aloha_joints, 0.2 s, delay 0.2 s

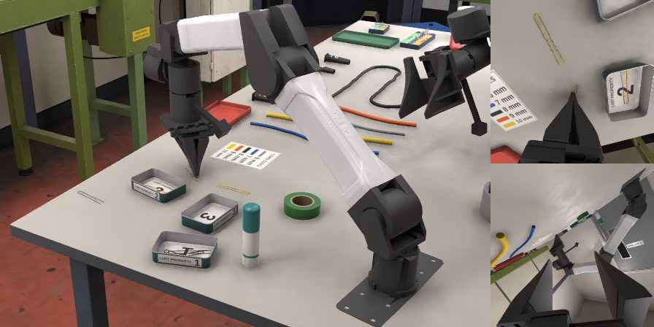R joints 23 -43 167 -12 45 5, 231 -94 946, 33 90 -27, -85 41 34, 75. L joints 10 55 49 77 90 -17, 498 240 862, -1 0 -100, 45 89 -1, 0. Camera -267 1036 1413, 57 -70 -44, -77 -64 1
[0.166, 0.956, 0.862, 1.339, 1.570, -0.297, 0.00, 0.406, -0.743, 2.918, -0.215, 0.794, 0.082, 1.00]

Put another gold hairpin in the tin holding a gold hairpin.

[0.163, 0.935, 0.889, 1.325, 1.570, -0.288, 0.00, 0.406, -0.743, 2.918, -0.215, 0.794, 0.082, 1.00]
